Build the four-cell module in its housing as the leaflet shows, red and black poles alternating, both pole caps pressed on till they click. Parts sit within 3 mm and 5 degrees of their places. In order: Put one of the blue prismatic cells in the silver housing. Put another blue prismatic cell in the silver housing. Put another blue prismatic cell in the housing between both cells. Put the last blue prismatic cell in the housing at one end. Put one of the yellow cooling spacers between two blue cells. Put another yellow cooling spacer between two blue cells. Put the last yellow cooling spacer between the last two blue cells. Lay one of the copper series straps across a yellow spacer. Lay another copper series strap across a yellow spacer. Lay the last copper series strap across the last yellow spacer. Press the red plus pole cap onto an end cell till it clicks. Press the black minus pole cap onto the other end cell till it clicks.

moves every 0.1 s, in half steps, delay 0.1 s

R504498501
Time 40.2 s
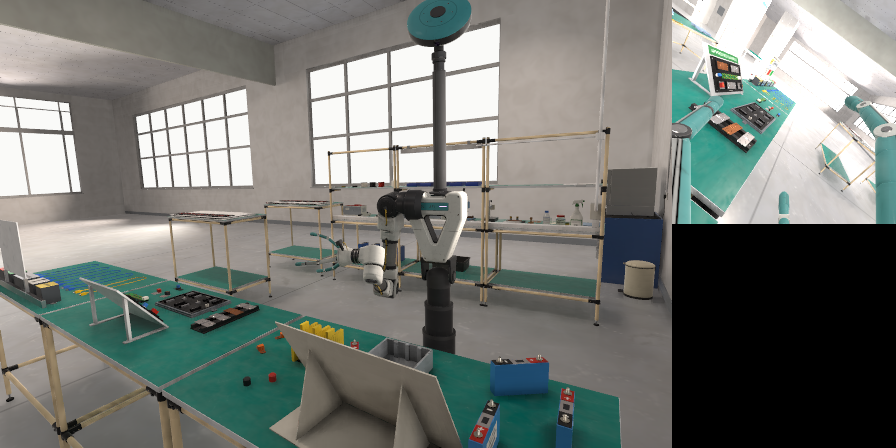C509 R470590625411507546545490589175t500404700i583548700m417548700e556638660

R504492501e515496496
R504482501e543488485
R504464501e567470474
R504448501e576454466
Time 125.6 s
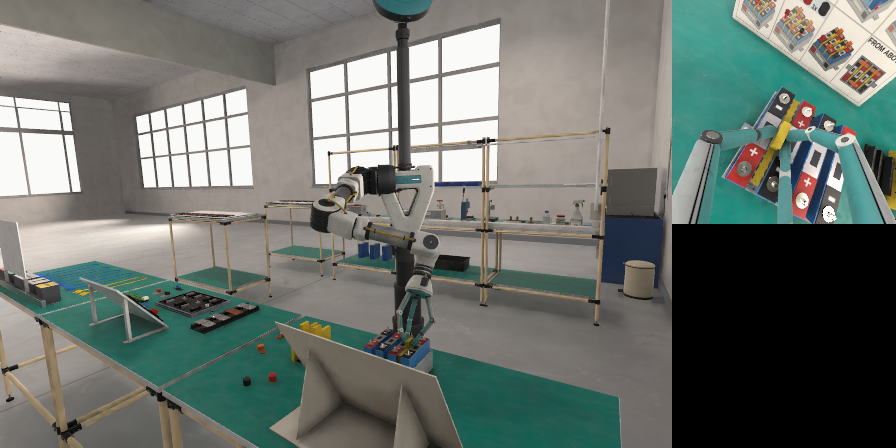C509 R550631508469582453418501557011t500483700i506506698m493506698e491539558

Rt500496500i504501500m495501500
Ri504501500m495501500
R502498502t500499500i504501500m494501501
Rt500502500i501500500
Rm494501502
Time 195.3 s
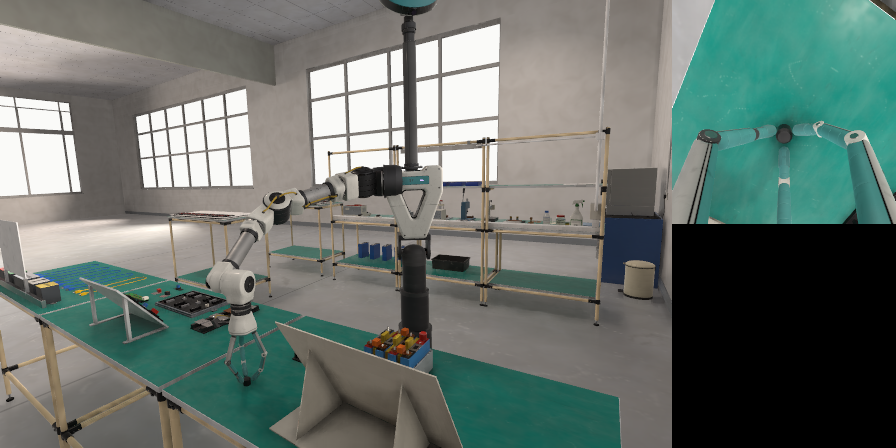C509 R427654504500600500559500581024t500482699i516510699m483510699e449533578

Rt500504500i497498500m504497500
Rt500505500i496498500m504497500
Rt500502499i498498499m502498499
Rt500506498i493496497m507496497
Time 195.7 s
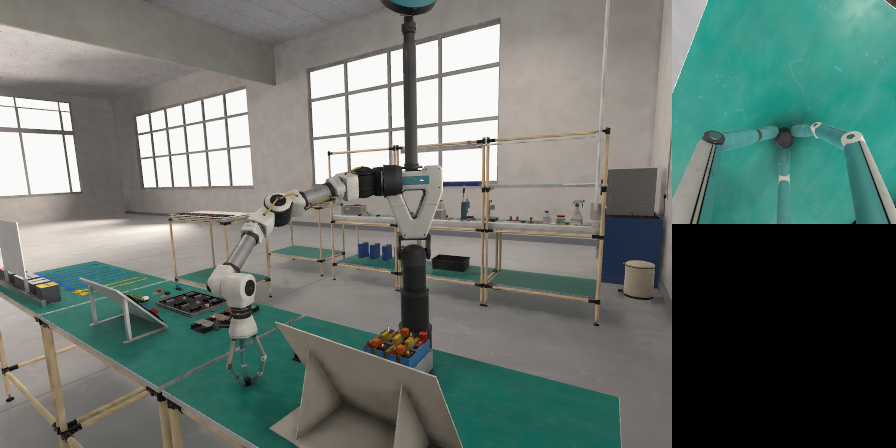C509 R427655504500600500559500581019t500485700i514508700m486508700e449534578

Rt500506497i491495496m508495496
R504492503i492496497m508495497
R506480503
R509458506i493496498
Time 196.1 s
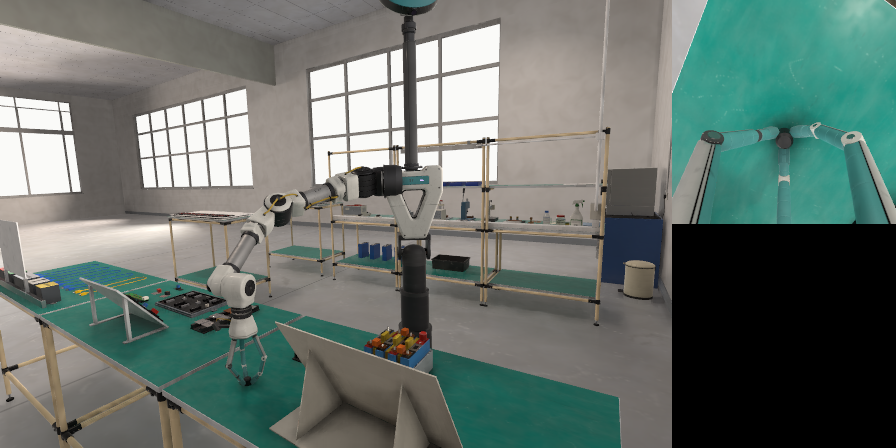C509 R428655504500600500559500581018t500486699i513508699m486508699e449533578

R533440511
R567428521e474438532
R605426529
R632430536500502500500
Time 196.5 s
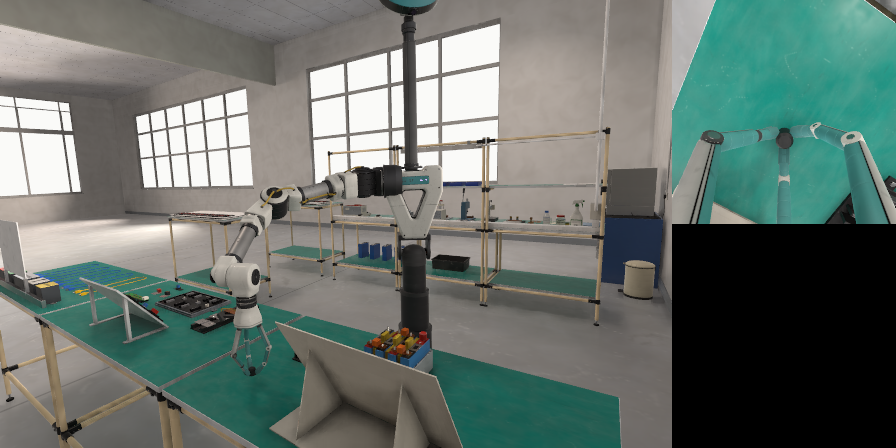C509 R438644507499600499559501581018t500486699i513508699m486508699e445524583

R647436542
R653442543e485472528
R653446543502502498500e491484519
R653448543502504498500e494486511
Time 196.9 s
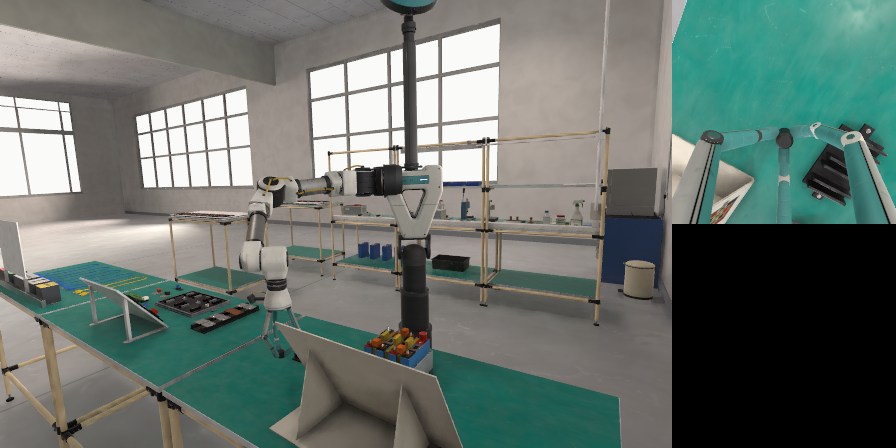C509 R459636512499600499560501580018t500486699i513508699m486508699e442517588

R655450541e500484498
R657454542e507484483
R657456544502502500500e513486472
R659460544e517486458
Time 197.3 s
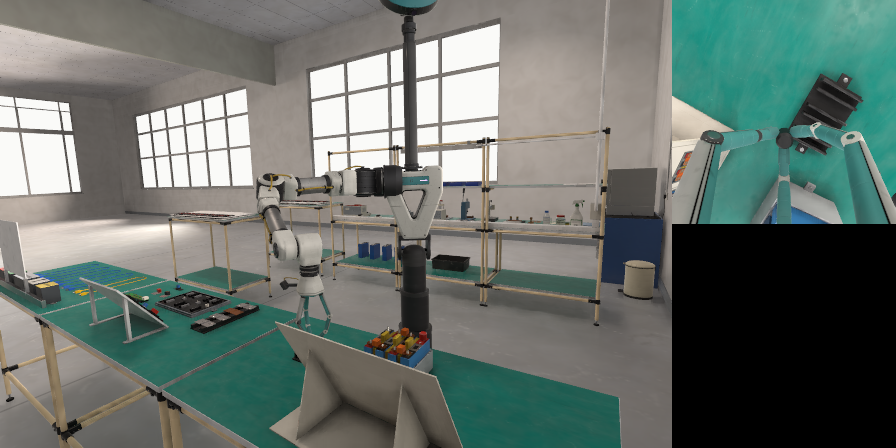C509 R487628520499600499562501579018t500486699i513508699m486508699e443514586

R657462544502504498500e524488451
R659466544t500505499m509496497e532486440
R659470544
R659472544500502500500
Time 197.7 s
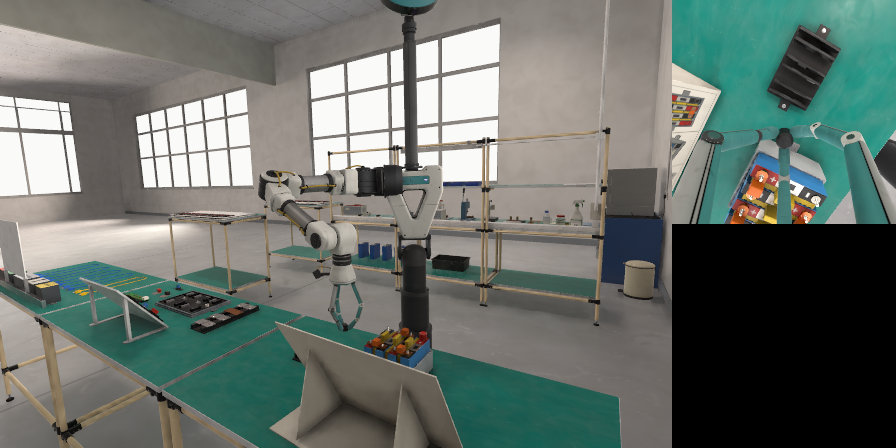C509 R509623526499600500563500578018t500486699i514508699m486508699e448512576

R655478543
R647486542e565500413
R624502536e561508427
R591518527500500498500e548512443
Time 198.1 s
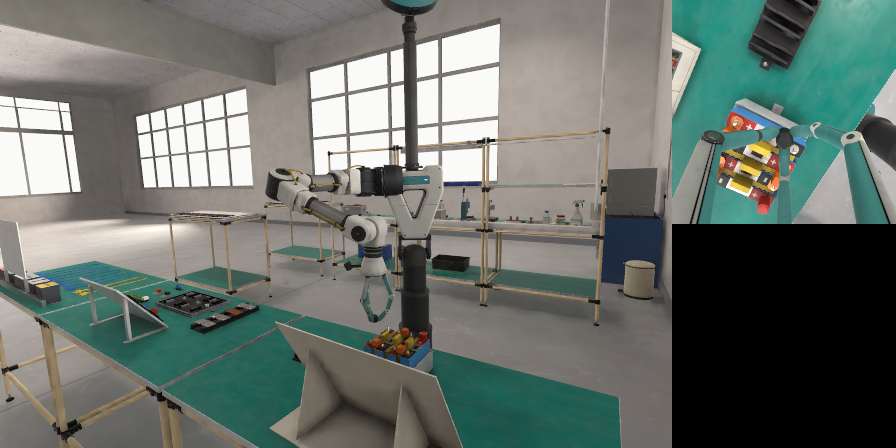C509 R532621532499600500563501577018t500486699i514508699m486509699e458511562

R554526517
R527518510
hold
hold
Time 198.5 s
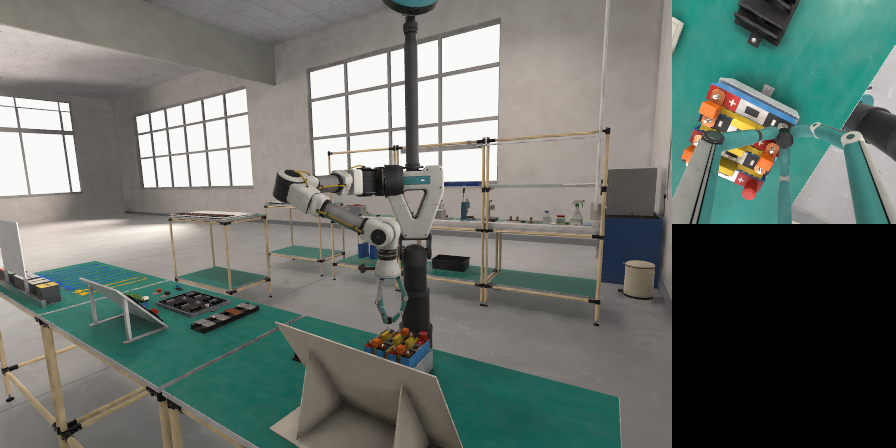C509 R539624534500600500563500577018t500486699i514508699m486509699e463513557

Ri492497497m508495497
hold
R502500500
R498504500
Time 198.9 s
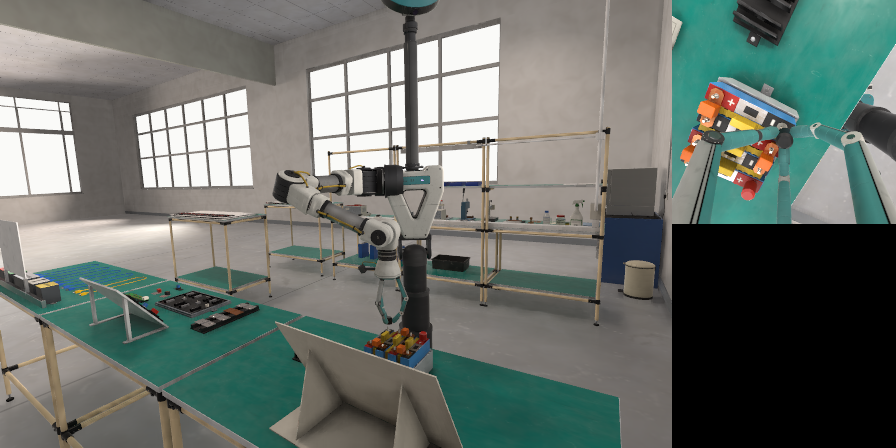C509 R539624534500600500563500577018t500486699i513508699m486508699e463514557

R496508497
R496512497
R498514498
R500516500
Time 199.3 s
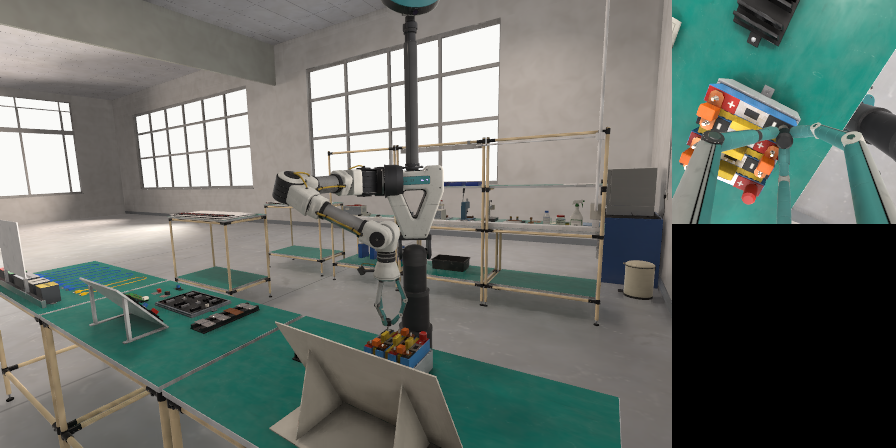C509 R538626533500600500563500577018t500486699i513508699m486508699e463515557

R502516500
R502516502
R504514503
hold
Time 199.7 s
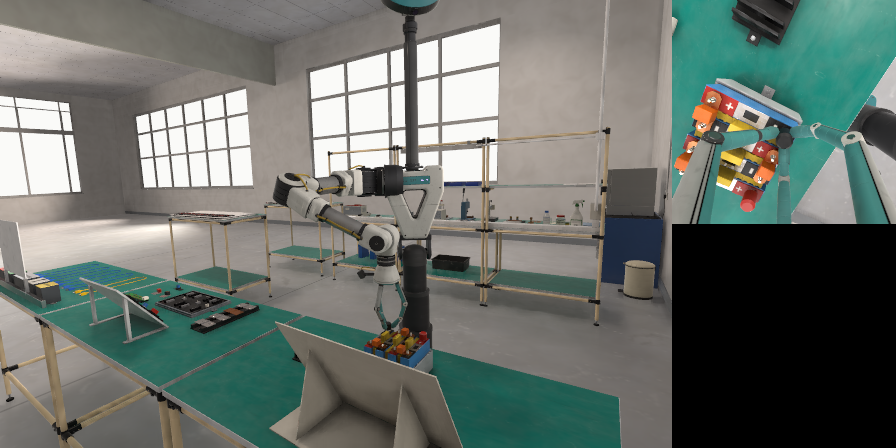C509 R538629533500600500563500577018t500486699i513508699m486508699e463516557

R504504503
R502500502
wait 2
Rt500511496i486492495m516492494
Rt500519493i476487490m526486489
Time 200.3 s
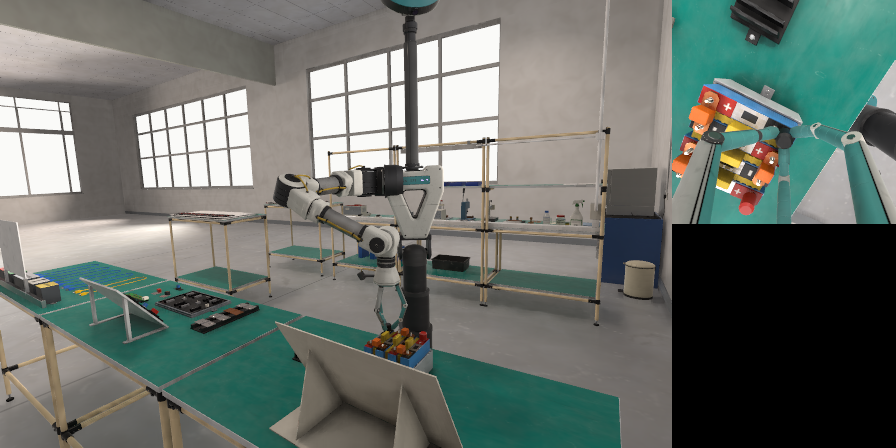C509 R538630533500600500563500577017t500486699i513508698m486508699e463517557

R502502502t500523491i471484487m531484486
R504504503m531483485
R504508503
R504510503t500521492
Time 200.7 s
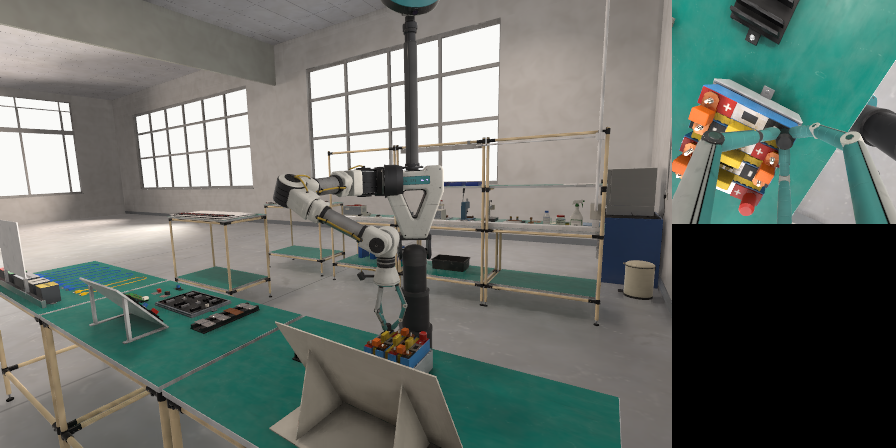C509 R538630533500600500563500577015t500488698i512507698m487508698e463517557

R502512502
R502514502
hold
R504514503i471486487m529483486
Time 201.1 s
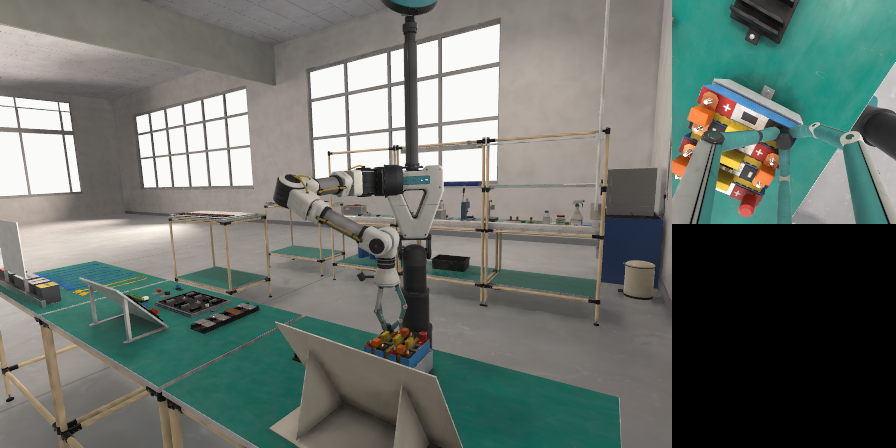C509 R538631533500600500563500577015t500487698i512507698m487508698e463517557

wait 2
R504508503t500522491i472484487m529483487
R504502503
R504498503
R504496503
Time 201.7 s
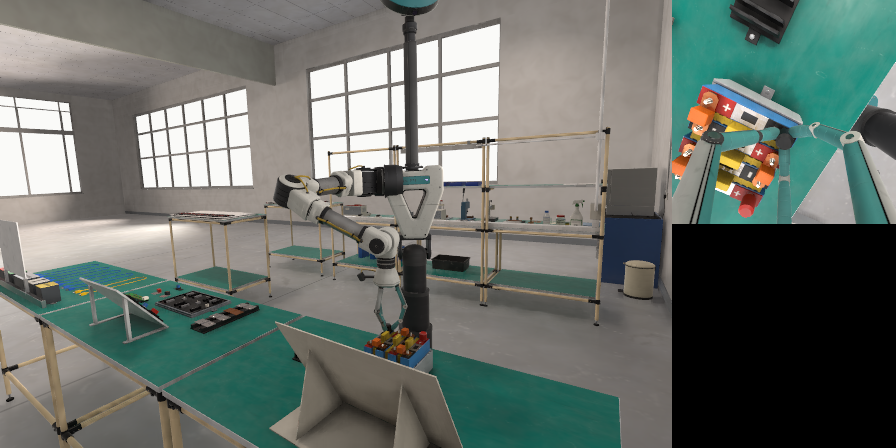C509 R538630533500600500563500577015t500487698i512506698m487508698e463517557

R504494503
R504494503
R504494503
hold
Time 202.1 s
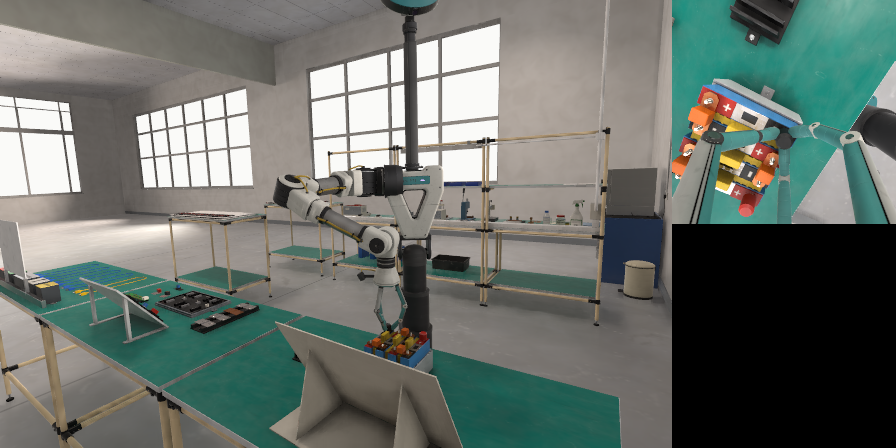C509 R538630533500600500563500577015t500487698i512506698m487508698e463517557

hold
Rt500511496i485492494m515491494
Rt500499500i500500501m501500500
R504496503i501500500m499500500
Rt500499500i501501500m499501500
Rt500499500i501501499m499501500
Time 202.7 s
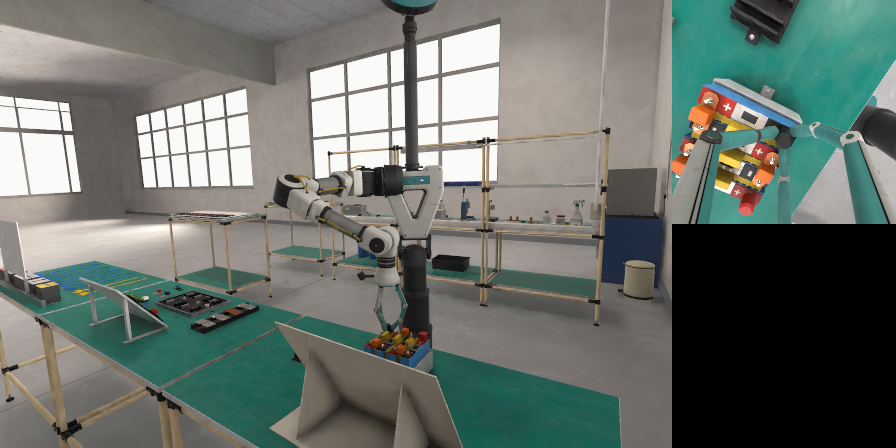C509 R538630533500600500563500577021t500484698i515508699m485509699e463517557

Rt500498500i502501500m498501500
Rt500494500i504503500m496502500
hold
Rt500495501i503503501
Rm498501501
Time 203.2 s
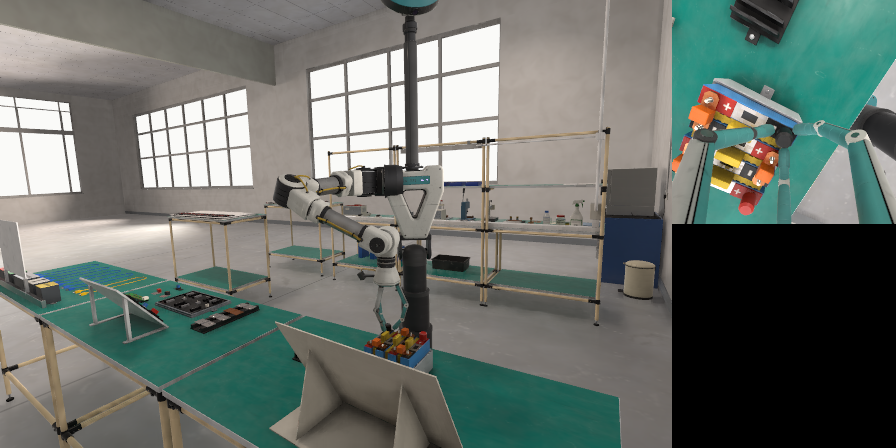C509 R538630533500600500563500577031t500477699i519511699m481511699e463517557

Ri501501501
Ri501500500
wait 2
R502472498498496500500t500495500i505503500m496502500
R501444494496490499500t500489500i510506500m491505500e486466514
R501418484490472500500t500488500i510506500m490506500
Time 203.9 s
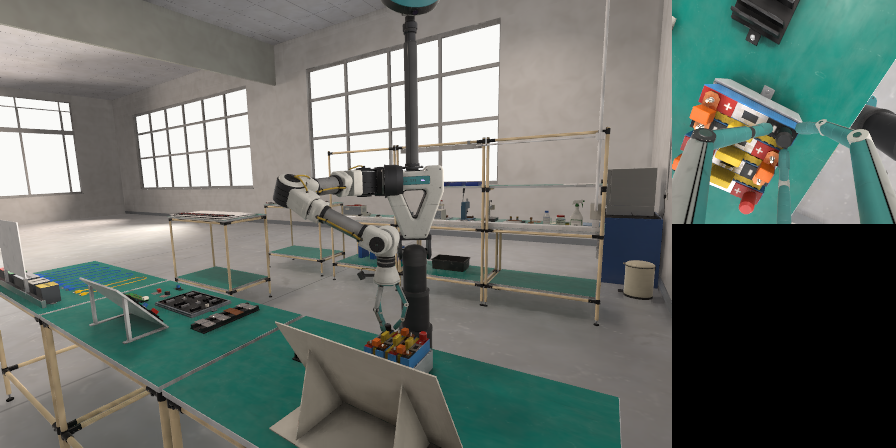C509 R538627532500600499562501579044t500471699i525514700m476514700e462515557

R500408474484452501500i507504500
R500406465477436502500
R498408461475428506500
R496410461474426508500e478446533
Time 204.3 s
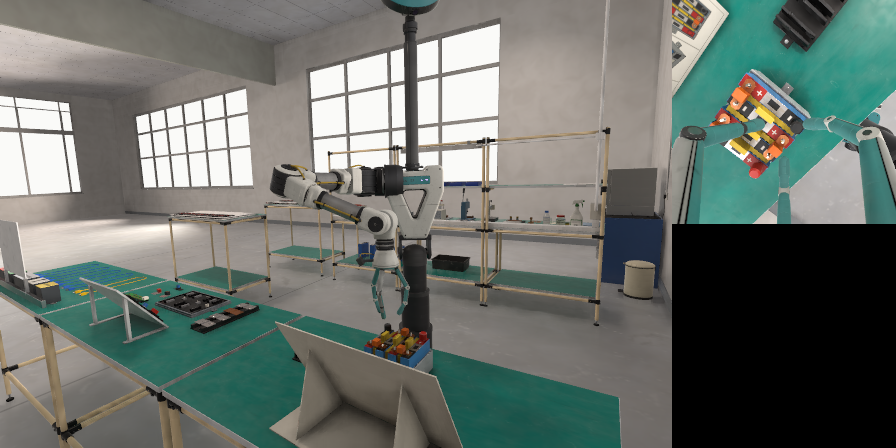C509 R537611526501599487531512594059t500464699i531518700m469518700e459506561

R499412459474432510500e481448531
R499422457480446509500e483454528
R500436464487464506500
R500460474493480503500
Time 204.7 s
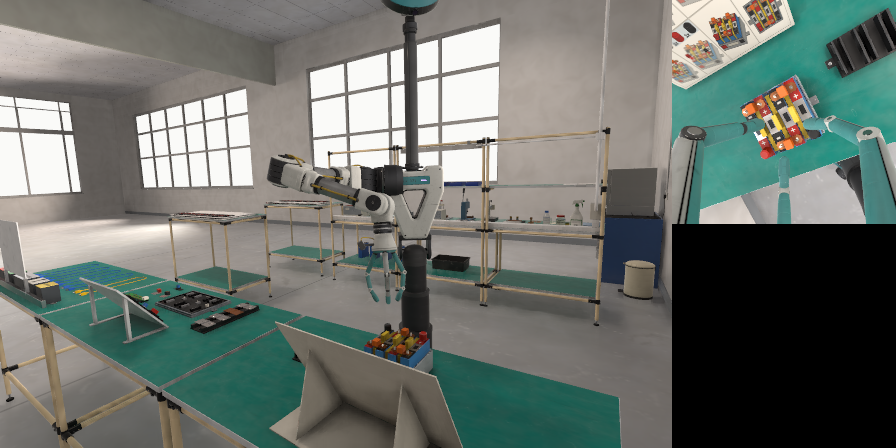C509 R537600519502597477503523597059t500464699i531518700m469518700e458499564

R500478486
hold
hold
hold
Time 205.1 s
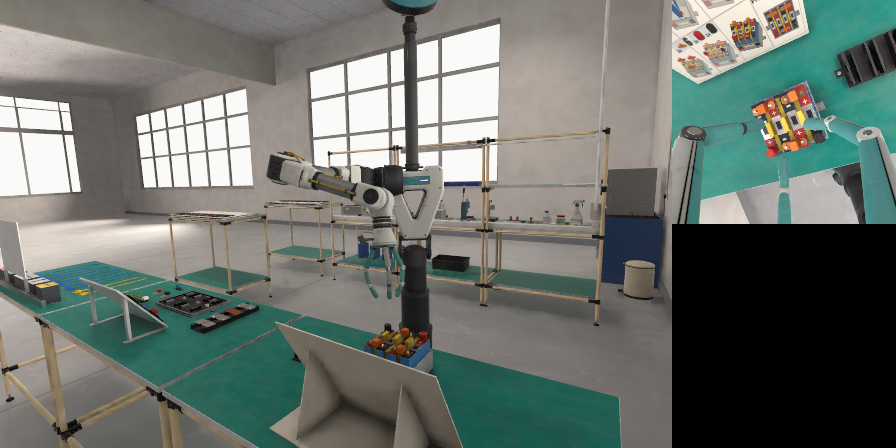C509 R537597517503597476499524597059t500464699i531518700m469518700e457498565

hold
hold
hold
hold
